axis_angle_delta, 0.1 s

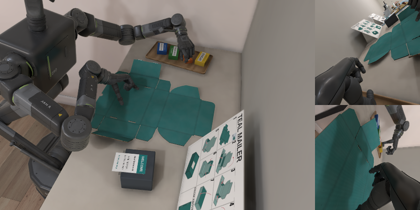R 395 70 842, 63 -12 -77, 23 97 3, 72, tips 15 -13 123, 15 105 124, 6 44 75, -10 40 66, -22 39 59. L 566 395 855, 26 -30 -92, -47 79 -39, 29, tips 16 -17 107, 16 -78 107, 6 -44 74, -10 -40 66, -21 -39 60. Base. Camera 775 -734 1674, -20 67 -71, 94 33 4

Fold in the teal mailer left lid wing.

right position: -2.7 -0.7 -1.2; rotation: -0.57 -0.80 0.18 5.6; thumb: 0.0 0.0 0.0; index: 0.0 0.0 0.0; middle: 0.0 0.0 0.0; ring: 0.0 0.0 0.0; little: 0.0 -0.1 -0.1
left position: 0.0 0.0 0.0; rotation: 0.79 0.60 0.14 0.1; gripper: 2.9; thumb: 0.0 0.0 0.0; index: 0.0 0.0 0.0; middle: 0.0 0.0 0.0; ring: 0.0 0.0 -0.1; little: 0.0 0.0 0.0
base: 0.0 0.0 0.0
